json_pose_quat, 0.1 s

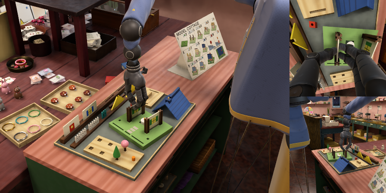R 594 1 110, -6 3 -100, -90 43 6, 0, tips 0 -11 176, 15 9 177, -15 9 177. Camera 95 1303 1107, 27 -78 -57, -94 -33 0
{"arm": {"position": [0.594, 0.001, 0.110], "rotation": [0.016, 0.532, -0.846, -0.028], "gripper": 0.000, "thumb": [0.000, -0.011, 0.176], "index": [0.015, 0.009, 0.177], "middle": [-0.015, 0.009, 0.177]}}

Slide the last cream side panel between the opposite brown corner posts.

{"arm": {"position": [0.593, 0.002, 0.110], "thumb": [0.000, -0.013, 0.176], "index": [0.015, 0.011, 0.178], "middle": [-0.015, 0.011, 0.177]}}
